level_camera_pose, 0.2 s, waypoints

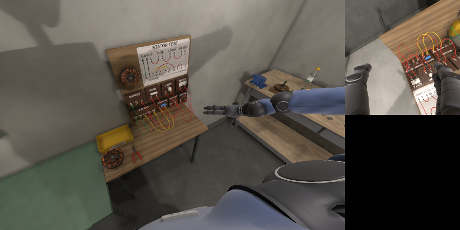R 296 584 590, -35 70 62, -92 -37 -11, 152, tips 0 -92 177, 15 90 178, -15 91 178. Base. Head -20 45. Camera 932, 0 71 70, 100 1 0
R574646398465570562408463489152t500500500i500500500m500500500 B500500500 E500500

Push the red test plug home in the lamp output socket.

done
